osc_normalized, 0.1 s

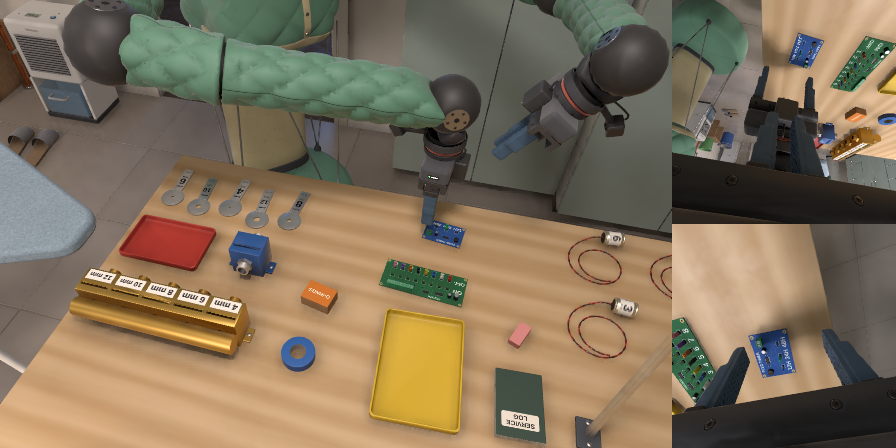R 820 10 854, 0 0 -100, -67 74 0, 78. L 881 77 999, -41 -40 -82, 69 -72 1, 14. Camera 1345 -436 1524, -61 29 -74, 44 90 -1

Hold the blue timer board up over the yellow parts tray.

[0.009, -0.005, -0.009, 0.000, 0.000, 0.000, -0.29, 0.000, -0.001, 0.000, 0.000, 0.000, 0.000, 0.74]
